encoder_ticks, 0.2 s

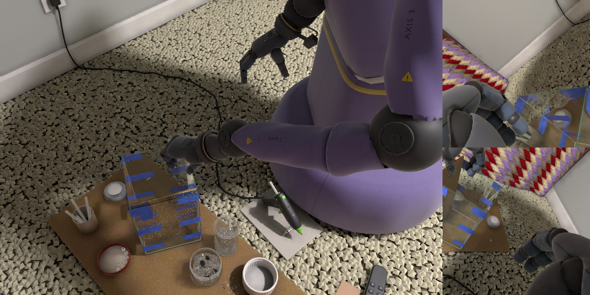R joints 18 5 -71 108 -37 -88 67, 336 34 386, -10 0 -100, 100 0 -10, 83, tips 17 -11 104, 26 92 107, 7 92 107. L joints 27 41 -44 91 -7 -20 42, 536 250 303, 21 -2 -98, -89 42 -20, 25, tips 16 -20 106, 26 -61 107, 7 -61 107. Torso joints 16. Camera 457 747 942, -1 -65 -76, -100 2 0
2256,2105,1242,3276,1633,1045,2813,83,17,-11,104,26,92,107,7,92,107,2352,2517,1544,3082,1966,1826,2531,25,16,-20,106,26,-61,107,7,-61,107,16

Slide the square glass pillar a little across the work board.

2256,2105,1242,3276,1632,1045,2813,83,17,-11,104,26,92,107,7,92,107,2282,2447,1629,3115,1901,1745,2564,26,16,-20,106,26,-61,107,7,-61,107,16
